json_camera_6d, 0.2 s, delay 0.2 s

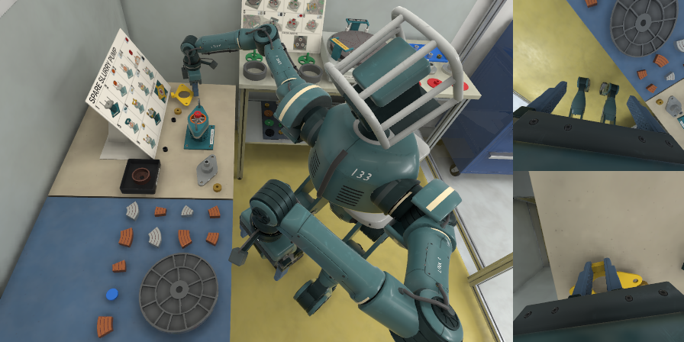R -262 -342 1324, -7 61 79, 27 77 -57, 21. L 11 179 677, -8 61 79, -61 -66 45, 110. Base. Camera 889, 8 -61 -79
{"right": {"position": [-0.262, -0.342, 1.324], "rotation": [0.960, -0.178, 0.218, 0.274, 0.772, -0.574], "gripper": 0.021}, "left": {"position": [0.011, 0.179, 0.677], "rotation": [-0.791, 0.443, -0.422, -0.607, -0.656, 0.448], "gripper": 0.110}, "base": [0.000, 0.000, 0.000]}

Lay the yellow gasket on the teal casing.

{"right": {"position": [-0.234, -0.357, 1.217], "rotation": [0.970, -0.145, 0.196, 0.234, 0.780, -0.580], "gripper": 0.000}, "left": {"position": [0.011, 0.180, 0.677], "rotation": [-0.791, 0.443, -0.422, -0.607, -0.657, 0.448], "gripper": 0.110}, "base": [0.000, 0.000, 0.000]}
